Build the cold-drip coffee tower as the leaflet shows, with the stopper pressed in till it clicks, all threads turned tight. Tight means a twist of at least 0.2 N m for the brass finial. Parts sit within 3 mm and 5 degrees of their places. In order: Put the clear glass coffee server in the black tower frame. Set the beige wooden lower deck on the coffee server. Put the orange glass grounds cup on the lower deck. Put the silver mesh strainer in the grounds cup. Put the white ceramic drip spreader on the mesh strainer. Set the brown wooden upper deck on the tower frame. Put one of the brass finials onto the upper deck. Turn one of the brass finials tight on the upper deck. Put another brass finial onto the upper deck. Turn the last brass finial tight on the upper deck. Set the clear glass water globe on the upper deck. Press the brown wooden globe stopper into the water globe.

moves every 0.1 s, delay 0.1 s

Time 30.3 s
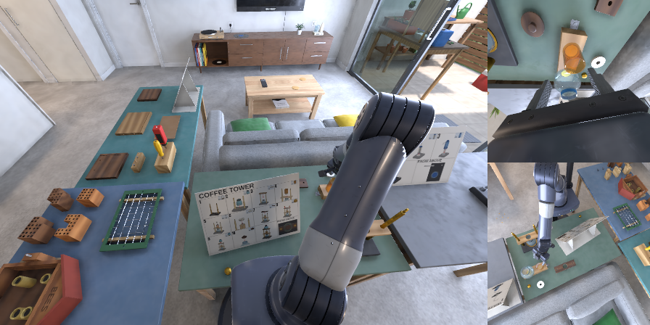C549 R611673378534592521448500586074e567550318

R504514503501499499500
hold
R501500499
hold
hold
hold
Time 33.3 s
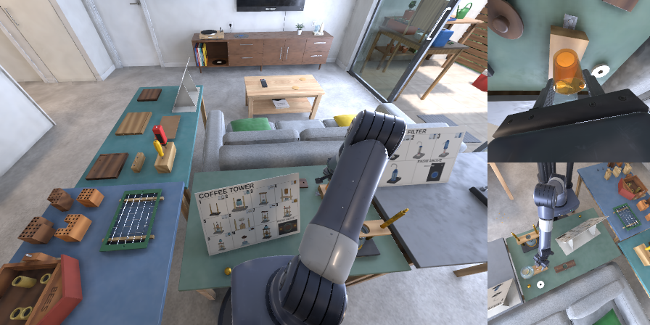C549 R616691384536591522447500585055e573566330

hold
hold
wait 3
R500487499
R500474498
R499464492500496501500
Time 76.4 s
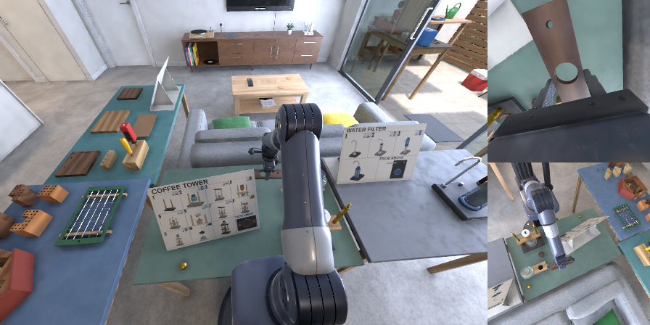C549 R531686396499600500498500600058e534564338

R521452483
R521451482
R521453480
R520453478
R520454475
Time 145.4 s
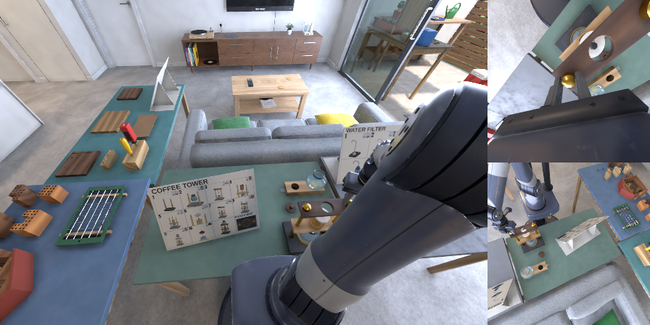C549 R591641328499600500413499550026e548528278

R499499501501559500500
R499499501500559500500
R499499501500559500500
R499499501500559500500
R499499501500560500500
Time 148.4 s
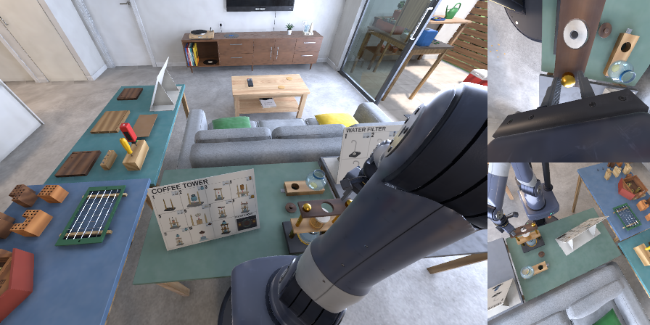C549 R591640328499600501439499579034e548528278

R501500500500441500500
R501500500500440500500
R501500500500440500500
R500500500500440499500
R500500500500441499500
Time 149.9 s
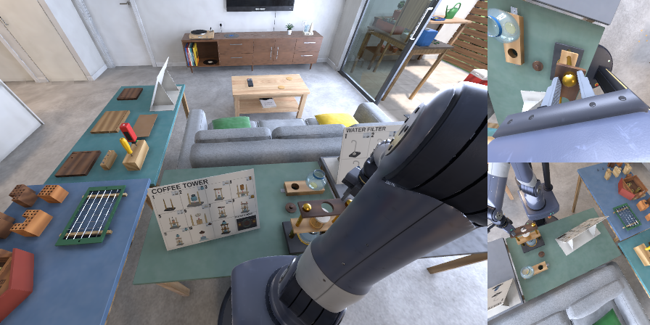C549 R591640328499600500559500419034e549528279

hold
R500500500500525500466
R500500499500550500500
R500500499500559500500
R499500500500560499500
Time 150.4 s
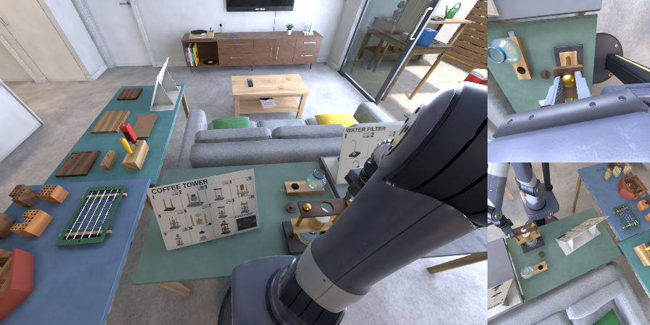C549 R591640328499600500516500401027e549528279

R499500500500560499500
R499500500500559500500
R499500500501561500500
R499500500501560500500
R499500500500559500500
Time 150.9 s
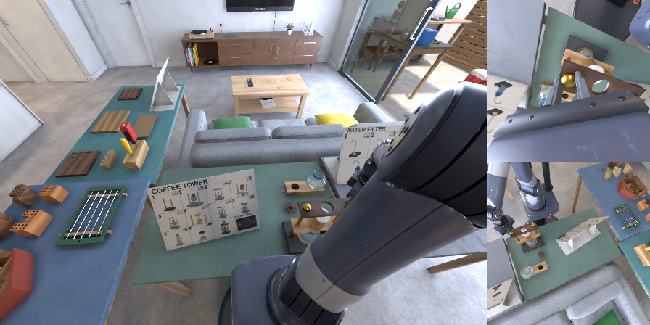C549 R591640328500600500418500443026e548528278

R499500500500560500500
R499500501500560500500
R498499501501559500500
R498499501501559500500
R498499501500560500500
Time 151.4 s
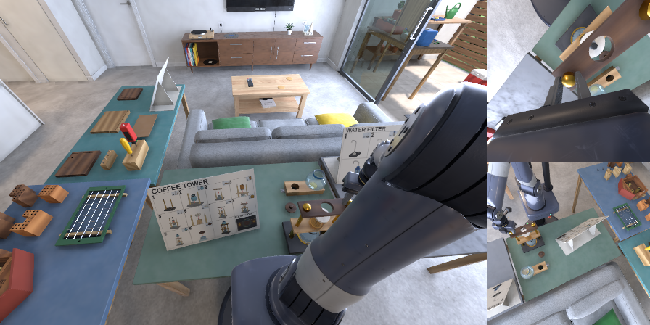C549 R591640328500600500413500549026e548528278

R499499501500560500500
R499499501500559500500
R499499501500559500500
R499499501500559500500
R499499501500560500500
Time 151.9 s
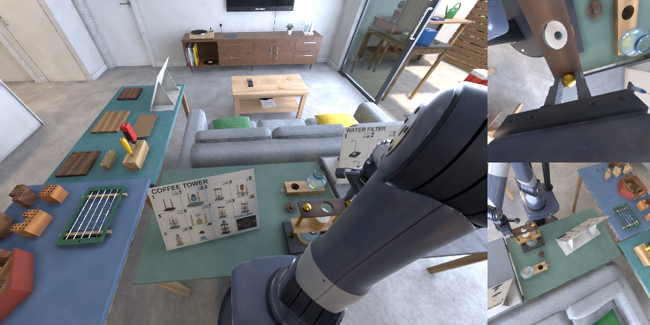C549 R591641328499600500506500600026e548528278

R499499501500560500500
R499499501500560500500
R499499501500559500500
R499499501500559500500
R499499501500560500500
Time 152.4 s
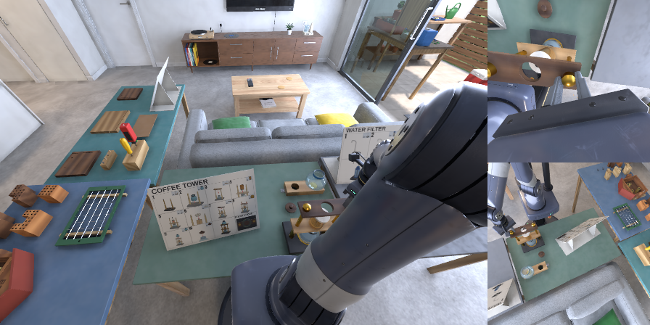C549 R591641328499600500592501538026e548528279

R500499501500561500500
R500499501500555499500
R499499501500534499500
R499499501500513500500
hold
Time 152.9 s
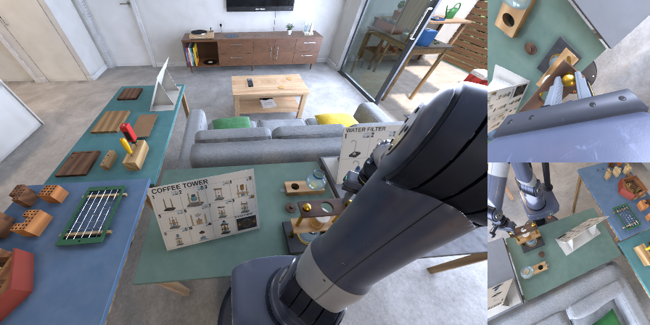C549 R591641328499600500589501454026e549528279

hold
R499499501501475500510
R499499501501451500508
R499499501500442500500
R499499500500442500500
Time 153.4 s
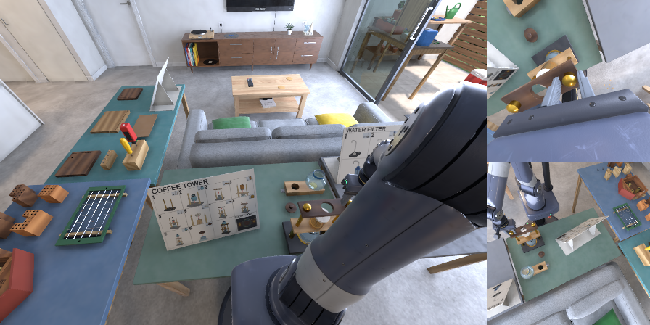C549 R591640328499600500600501496034e549528278

R499500500500441500500
R500500499500442500500
R500500499500442501500
R500500499500442501500
R500500500500442500500
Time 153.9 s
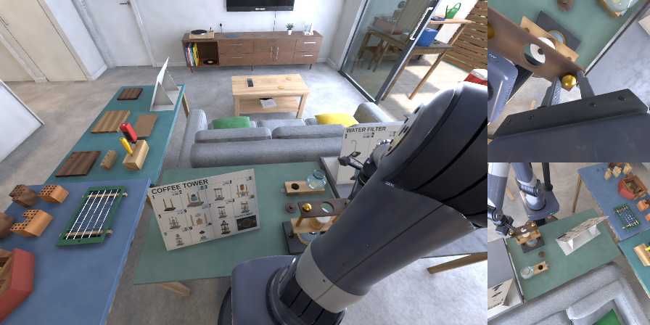C549 R591640328499600500548500587034e548528278

R500500500500443500500
R500499499500443500500
R500499499500443500500
R500500499500442500500
R500500500500443500500
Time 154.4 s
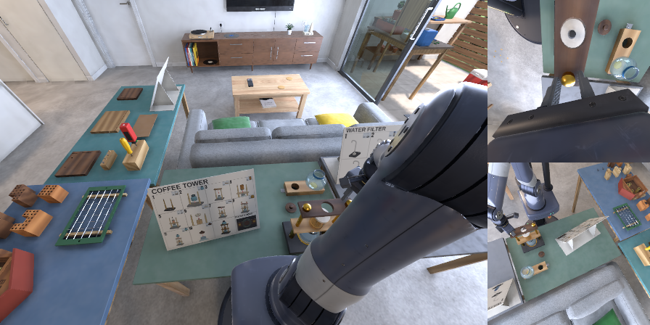C549 R591640328499600500445499583034e548528278

R500500500500444500500
R500500500500443500500
R501500499500442500500
R501500499500443500500
R500499500500443500500
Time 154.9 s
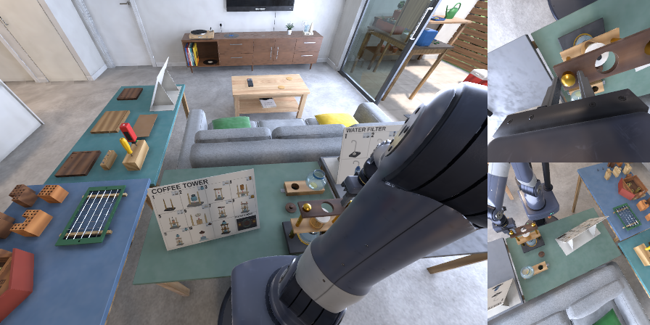C549 R591640328499600500400499491034e548528278

R500499500500442500500
R501500500500442500500
R501500500500443500500
R500500501500443500500
R500500501500442500500
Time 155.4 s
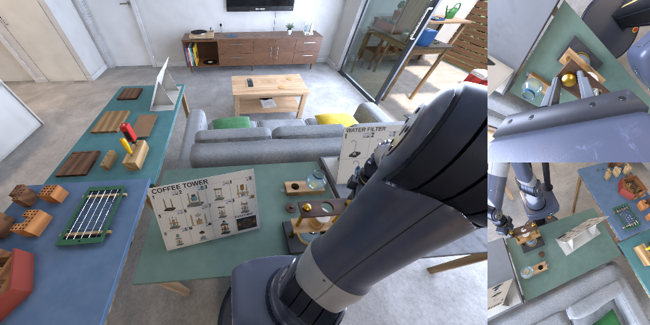C549 R591640328499600500462500408034e549528278

R500500500500443500500
R500499500500446500500
R500499500501466500500
R500500500501488500500
R500500500500498500500
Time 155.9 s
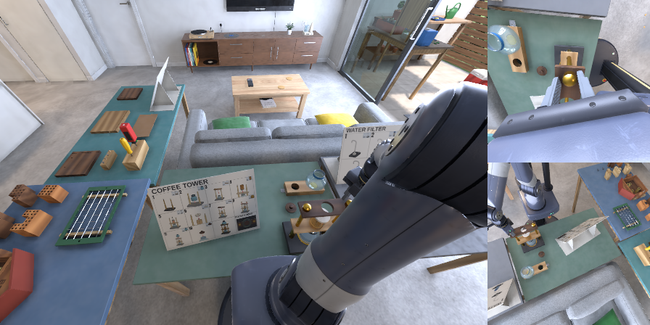C549 R591640328499600501543501410034e549528278

hold
R500500500500504500466
R500500499500523500500
R500500499500543500500
R499500501500553500500
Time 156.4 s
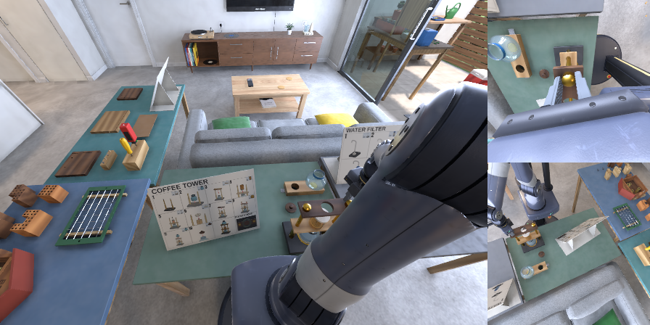C549 R591640328499600500522500402027e549528279

R499500500500554500500
R499499500500555500500
R499499500500556500500
R499499501500554500500
R499499501500555500500
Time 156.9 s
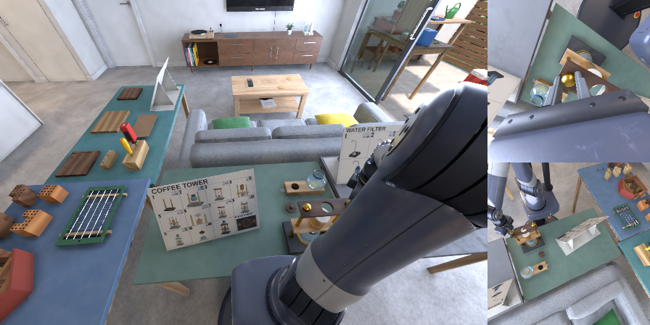C549 R591640328499600500429500430026e548528278

R499499501500555500500
R499499501501555500500
R499499501501554500500
R499499501500554500500
R499499501500555500500
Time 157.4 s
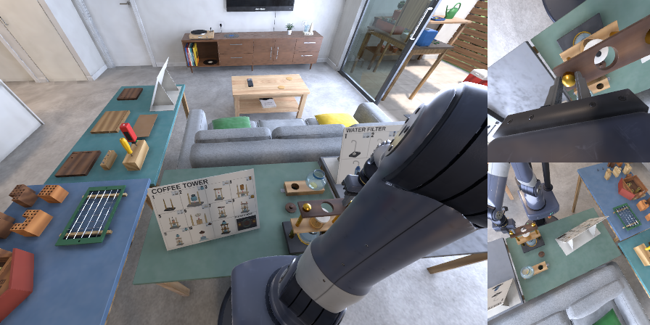C549 R591641328499600500403499524026e548528278

R499499501500555500500
R499499501500554500500
R499499501500554499500
R499499502500554499500
R499499501501555500500
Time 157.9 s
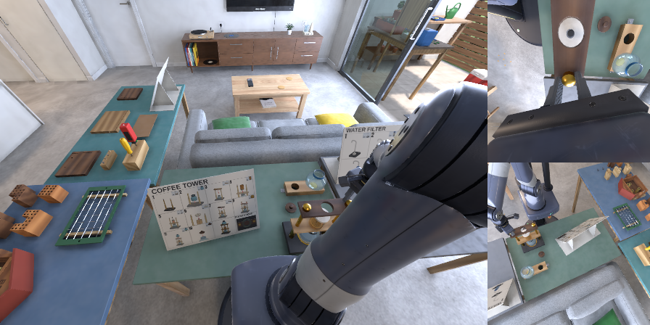C549 R591641328500600500469500595026e548528278

R499499502501556500500
R499499502501556500500
R500500501500555500500
R500500501500552500500
R500500501500533500500
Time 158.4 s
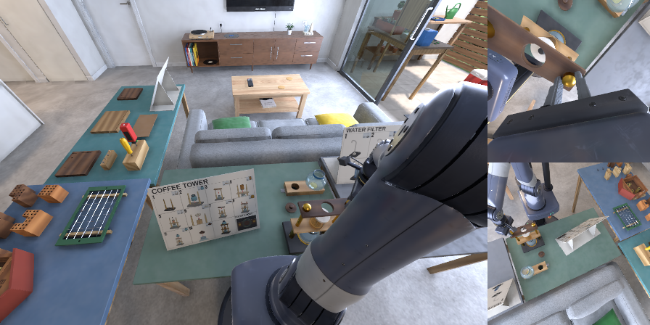C549 R591640328499600500565501576027e548528278

hold
hold
hold
R500500500500522500500
R501500500500540500500
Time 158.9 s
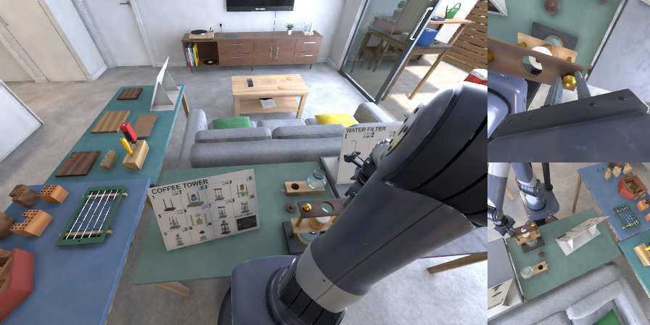C549 R591640329499600500580501560027e548528279

R500500499500530500500
R500500499500511500500
hold
hold
R500499499500512500500
